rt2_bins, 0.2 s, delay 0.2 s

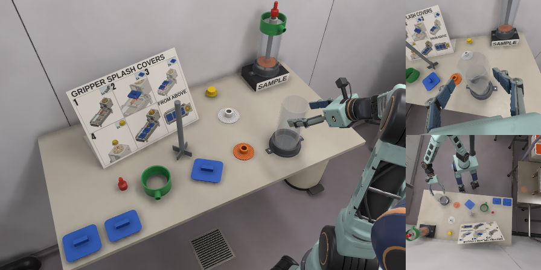R 356 -350 202, 76 -5 -65, -7 -100 0, 105. Camera 55 435 999, 46 -47 -76, -73 -68 -1

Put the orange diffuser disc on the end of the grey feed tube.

0 114 160 118 128 138 148 112
